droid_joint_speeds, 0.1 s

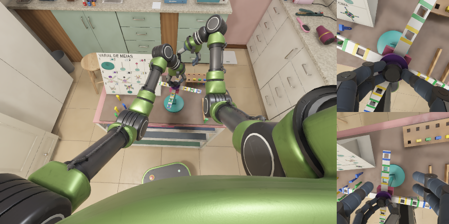R joints 13 36 84 50 -105 114, 675 -254 338, 9 13 -99, -29 -95 -15, 65, tips 0 -42 145, 12 41 147, -12 41 147. L joints -32 40 66 35 -87 120, 593 -169 260, 0 1 -100, -11 -99 -1, 22, tips 0 21 144, 12 -20 146, -12 -17 146. Torso joints 750. Base. Camera 96 -15 934, 43 -9 -90, -22 -98 0

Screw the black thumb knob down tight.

[0.00, 0.00, 0.00, 0.00, 0.00, 0.00, 0.48, 0.000, 0.000, 0.000, 0.000, 0.000, 0.000, 0.000, 0.000, 0.000, 0.00, -0.15, 0.25, -0.16, 0.32, 0.62, 0.94, 0.000, 0.000, 0.000, 0.000, 0.000, 0.000, 0.000, 0.000, 0.000, 0.000, 0.000, 0.000, 0.00]
